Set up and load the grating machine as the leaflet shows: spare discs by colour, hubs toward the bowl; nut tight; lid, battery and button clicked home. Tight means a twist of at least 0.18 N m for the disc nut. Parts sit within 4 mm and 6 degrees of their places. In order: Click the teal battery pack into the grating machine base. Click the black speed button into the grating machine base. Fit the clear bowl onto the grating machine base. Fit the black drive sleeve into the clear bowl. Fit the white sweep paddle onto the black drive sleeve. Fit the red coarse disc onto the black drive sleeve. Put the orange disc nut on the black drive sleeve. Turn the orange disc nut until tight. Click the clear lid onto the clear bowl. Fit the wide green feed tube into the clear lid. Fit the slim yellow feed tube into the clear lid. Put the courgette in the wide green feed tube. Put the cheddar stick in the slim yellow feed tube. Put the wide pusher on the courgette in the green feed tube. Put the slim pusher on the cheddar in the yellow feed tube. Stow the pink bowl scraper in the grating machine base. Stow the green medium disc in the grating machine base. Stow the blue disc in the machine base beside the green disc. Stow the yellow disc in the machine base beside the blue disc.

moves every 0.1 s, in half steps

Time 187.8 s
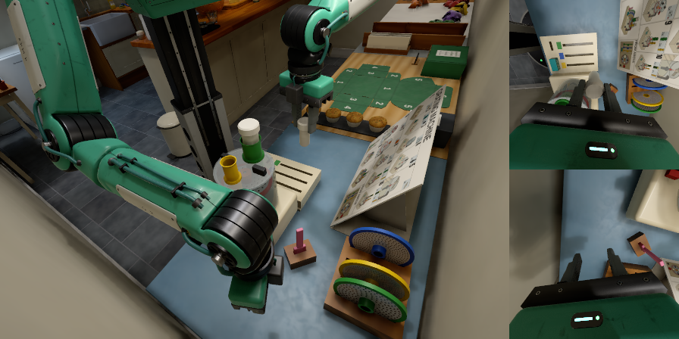C544 R485616290499600500518500598050e408557342 L516585372500600500566500425034e587507427

L433432445
L430434450e457476424
L423438453
L417444456
L410460459500502500500
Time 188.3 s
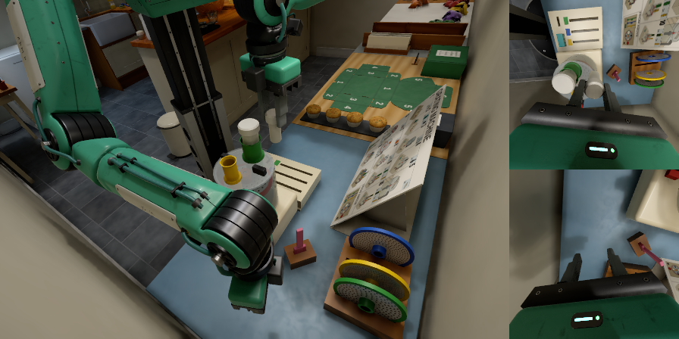C544 R485616290499600500518500598050e408556342 L497569358500600500566500425034e574502407

L404476462
L404494469
L411504476
L432512484e445510464
L458514493497502501500
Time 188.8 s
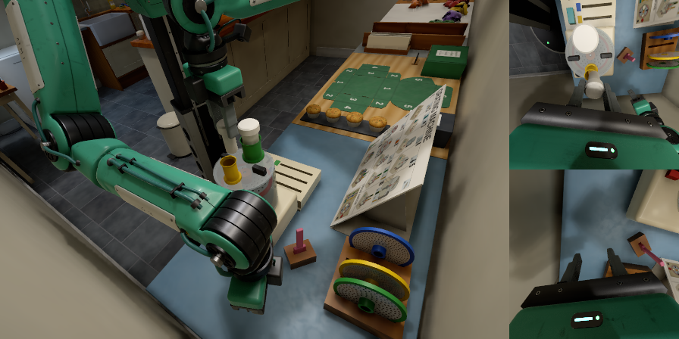C544 R484616290499600500518500598050e408556342 L473567349501600501565500424034e556505392

L480508497
hold
hold
hold
hold
hold
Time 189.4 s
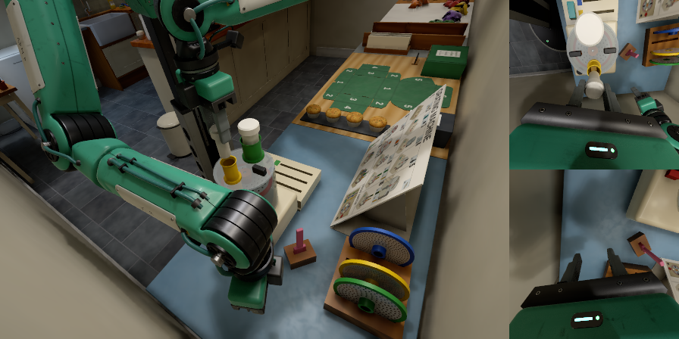C544 R484616290499600500518500598050e408556342 L471568349500600500565500424034e553505391

L501500506
L503500507
hold
hold
hold
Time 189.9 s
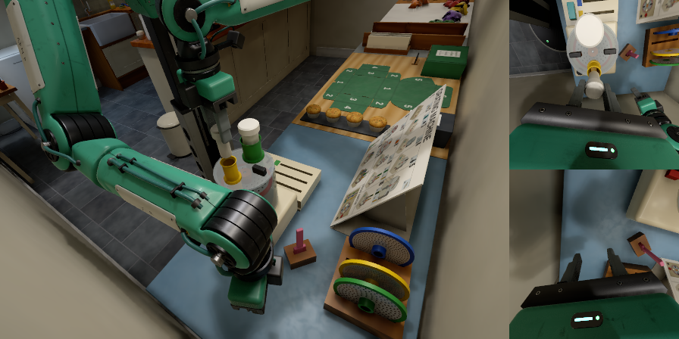C544 R484616290499600500518500598050e408557342 L471569349500600500565500424034e554505391

L500512504
L500526504
L500536504497500501500
L501536503
L502536504
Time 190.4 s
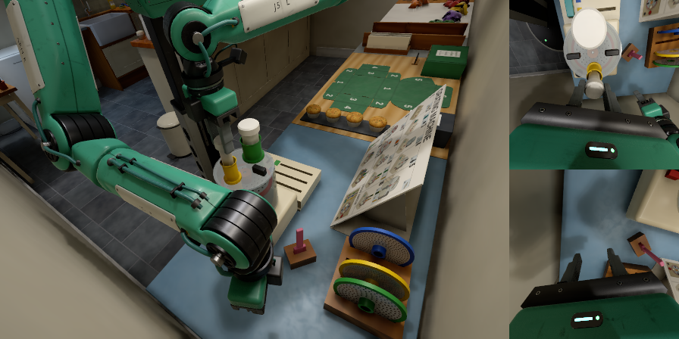C544 R484616290499600500518500598050e408557342 L471577349500600499565499424034e553509392

L501532503
L501518503
L500506504500500500518
hold
L501498503
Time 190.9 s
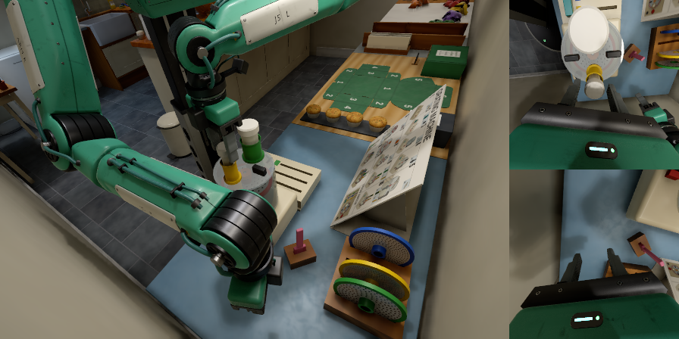C544 R484616290499600500518500598050e408556342 L471580349500600499565499424052e553512393

hold
L501494503
L501474503
L503452502
L513444494498504503500
L526450485497508505500e528464503
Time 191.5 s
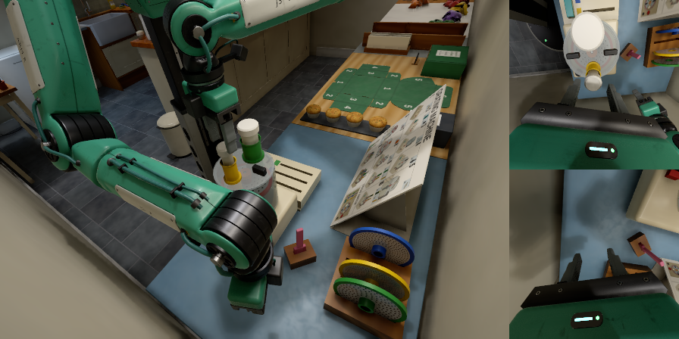C544 R484616290499600500518500598050e408556342 L472573348499600498564499423052e555508392

L544468475495516509500e540470515
L558488463491522511474e548488529
L562518461492522514500e543508536
L558540463493522512500
L550564468494520510500
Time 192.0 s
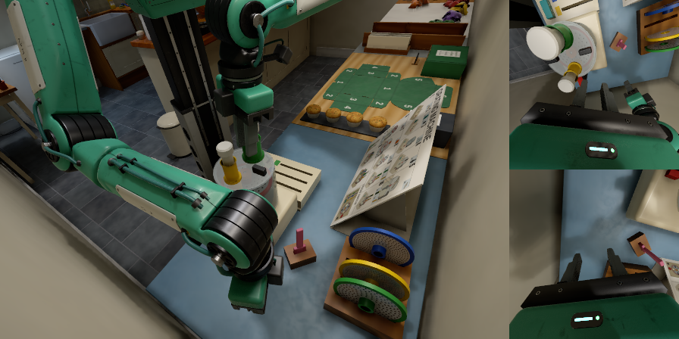C544 R485616290499600500518500598050e408557342 L486573339489599493550500413026e565506399

L547580470494518510500
L545588473494516510500
L545590473495516511500
L545592473495516511500
L543590472495516511500e484540511
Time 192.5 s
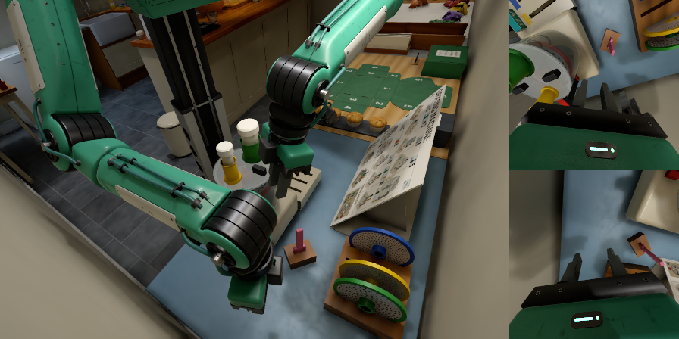C544 R484616290499600500518500598050e408557342 L498596331478597492535501406026e566518406

L539582475495516509500
L535574477496514507500
L528558485497512505500
L518538490497508505500
L509516496
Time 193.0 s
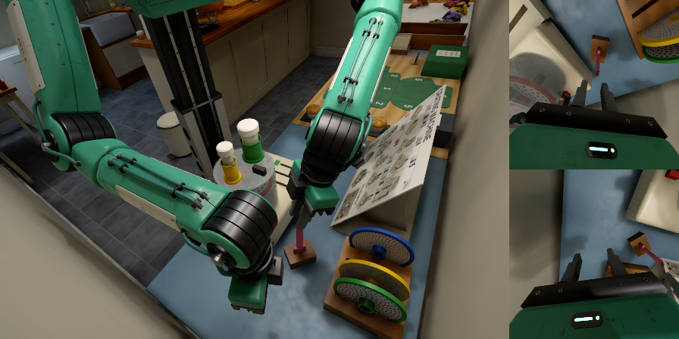C544 R485616290499600500518500598050e408557342 L506614325470595493524500403026e560526407

hold
hold
L501498503500500500500
hold
L499498502
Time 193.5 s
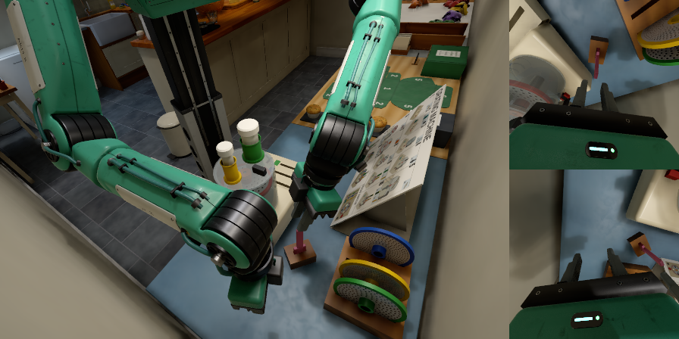C544 R485616290499600500518500598050e408557342 L507615325470595493524500403026e560526408

hold
hold
hold
L499496502
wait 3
L501514503500498500500
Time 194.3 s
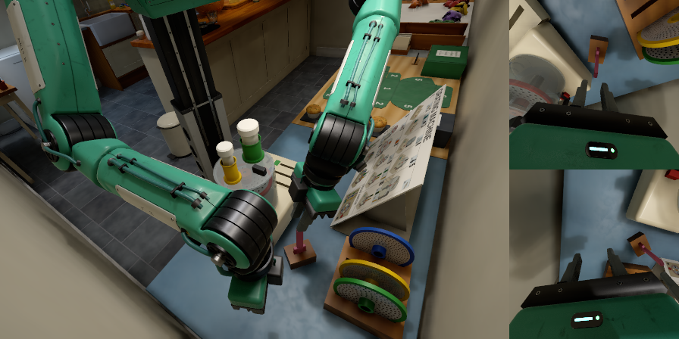C544 R485616290499600500518500598050e408557342 L507615325470595493524500403026e560526407

L502532501500496500500
L499546502
L499548502500498500500
L498540503
L500528504
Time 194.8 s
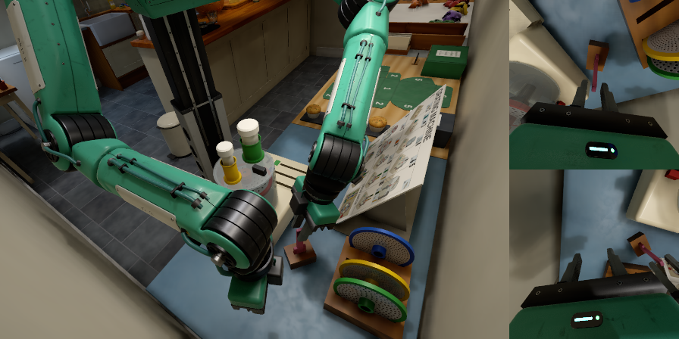C544 R485616290499600500518500598050e408557342 L507625325470595492526500403026e554532407

L501512503
hold
hold
L500498504498498499474
hold
